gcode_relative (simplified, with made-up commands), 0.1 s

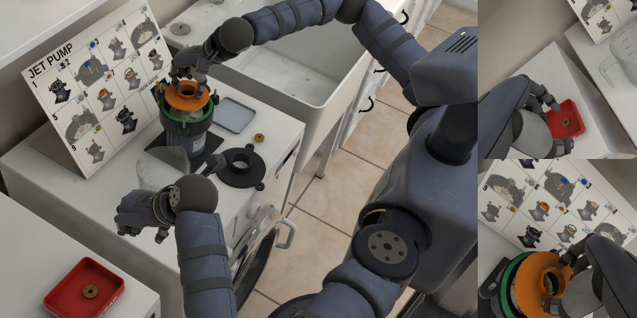R 622 -61 200, 0 0 -100, 100 0 0, 25, tips 15 19 124, 15 72 125, 6 45 63, -10 42 56, -22 42 51. L 462 322 216, 0 0 -100, -100 0 0, 25, tips 14 -19 125, 15 -74 125, 7 -43 74, -10 -40 66, -22 -39 60. Base. Camera 118 760 1059, 26 -61 -75, -87 -49 11

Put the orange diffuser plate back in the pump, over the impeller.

T1 G91 G1 X0.2 Y0.1 Z-7.2 A0.0 B0.0 C0.0 S9.3
T2 G91 G1 X0.0 Y0.0 Z0.0 A0.0 B0.0 C0.0 S25.8
